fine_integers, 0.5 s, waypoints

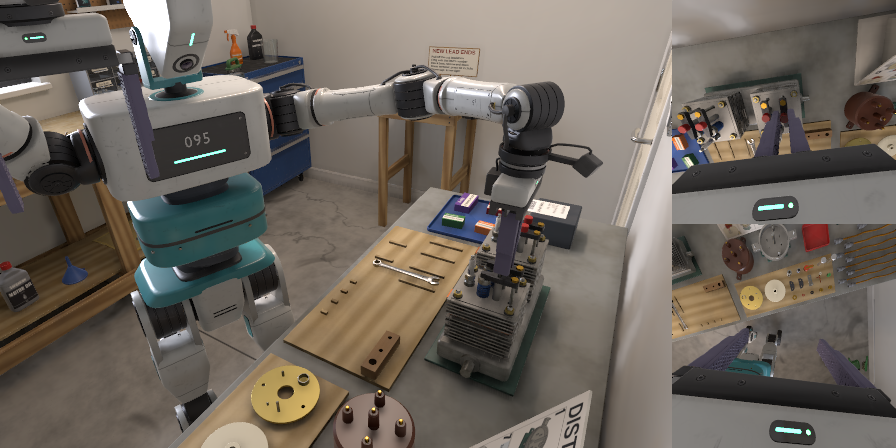R 420 -200 461, 0 0 -100, 0 -100 0, 128. L 601 337 222, 0 0 -100, 41 -91 0, 15. Base. Camera 953 -205 652, -73 46 -50, 55 83 -5
42007,-19996,46066,-31403,17,-21,12800,60140,33654,22247,-30722,-6515,29,1477,0,0,0

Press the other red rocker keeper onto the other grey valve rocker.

42007,-19995,46067,-31404,16,-22,12800,60117,33551,21624,-30723,-6513,30,0,-4,1,0
